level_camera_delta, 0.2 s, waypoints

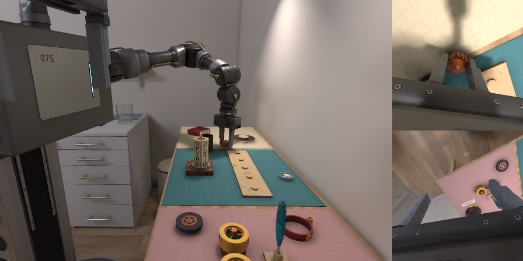R -135 14 230, 0 100 0, 25 0 97, 110. L 132 312 921, 0 100 0, 73 0 -68, 35. Base. Camera 1138, 0 27 96, 100 -1 0

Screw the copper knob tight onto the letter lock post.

R499500500 L498458496500492500489 B500500500
